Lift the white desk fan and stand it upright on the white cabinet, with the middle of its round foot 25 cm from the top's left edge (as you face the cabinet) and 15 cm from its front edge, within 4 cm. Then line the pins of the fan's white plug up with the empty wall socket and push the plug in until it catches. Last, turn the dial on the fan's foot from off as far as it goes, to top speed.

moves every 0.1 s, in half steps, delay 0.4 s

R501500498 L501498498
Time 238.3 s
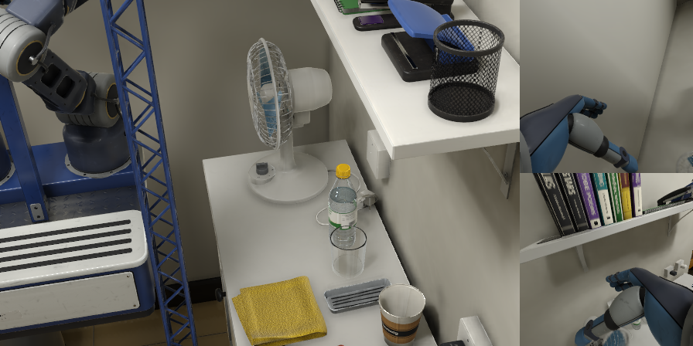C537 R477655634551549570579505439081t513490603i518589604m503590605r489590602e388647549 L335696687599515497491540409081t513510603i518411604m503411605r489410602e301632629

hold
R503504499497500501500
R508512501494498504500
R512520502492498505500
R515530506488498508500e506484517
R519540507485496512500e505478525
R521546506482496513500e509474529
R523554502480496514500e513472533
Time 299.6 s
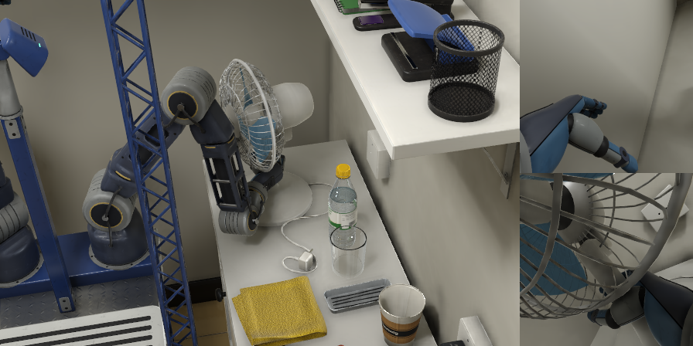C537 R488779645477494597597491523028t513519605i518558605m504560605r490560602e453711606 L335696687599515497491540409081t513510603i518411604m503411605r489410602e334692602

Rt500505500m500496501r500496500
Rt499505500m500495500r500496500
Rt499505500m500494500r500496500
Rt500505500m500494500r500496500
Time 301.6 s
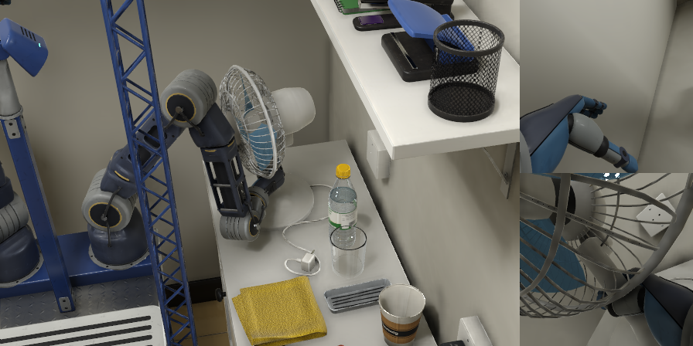C537 R489779639476495597597491523000t514543601i517550604m503538602r490544602e453711603 L335696687599515497491540409081t513510603i518411604m503411605r489410602e334692602

Rt498466501i500528500m499531502r500522500
Rt498466501i500526500m500522502
Rt499483501i500508500m501514501r500511500
Rt500496500i500494500r500505500
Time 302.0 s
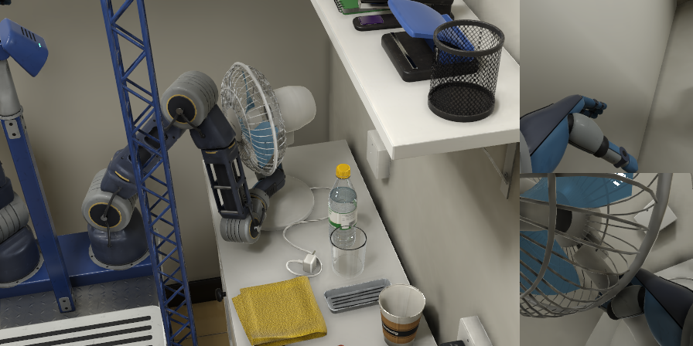C537 R489779638477495597597491523000t514537602i517555604m503543602r490549602e453711603 L335696687599515497491540409081t513510603i518411604m503411605r489410602e334692602

hold
hold
Rt500501500
hold
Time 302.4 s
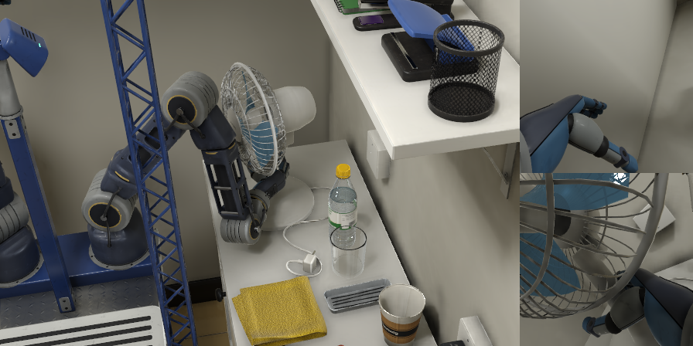C537 R490779637477494597597491523056t513505604i517577605m503570605r490570602e454711602 L335696687599515497491540409081t513510603i518411604m503411605r489410602e334692602

hold
R505500476
R511500453t500499500r500501500
R515502435
R517504425t500498500i501501500m500502499r500502500
R518504411497502501500
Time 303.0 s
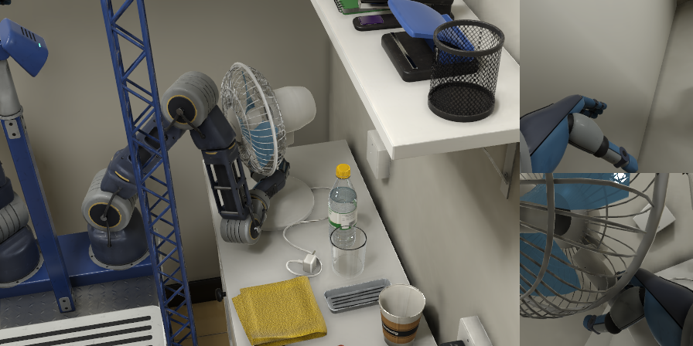C537 R490779637477494597597491523051t513507604i517572605m504571605r490571602e454712601 L335696687599515497491540409081t513510603i518411604m503411605r489410602e334692602

R518504400495506502500m500502500
R516504399489512502500
R512504404480520503500
R509500414475524505500
